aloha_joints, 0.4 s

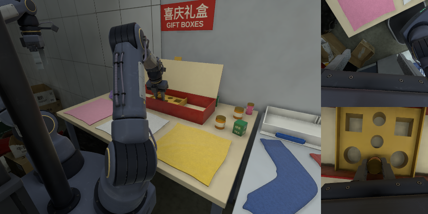R joints -46 50 -37 76 3 48 18, 596 -29 67, 34 0 -94, -1 -100 0, 31. L joints -2 -18 -7 87 -23 107 -53, 251 380 304, 0 0 -100, -64 -77 0, 110. Torso joints 362. Base. Camera -185 -408 433, 81 39 -44, 42 -91 -3
[-0.029, -0.306, -0.123, 1.516, -0.401, 1.871, -0.917, 1.00, -0.801, 0.876, -0.650, 1.335, 0.059, 0.835, 0.309, 0.28, 0.362, 0.000, 0.000, 0.000]

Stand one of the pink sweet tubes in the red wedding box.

[-0.028, -0.306, -0.123, 1.516, -0.401, 1.871, -0.918, 1.00, -0.792, 0.887, -0.645, 1.346, 0.062, 0.811, 0.308, 0.21, 0.362, 0.000, 0.000, 0.000]
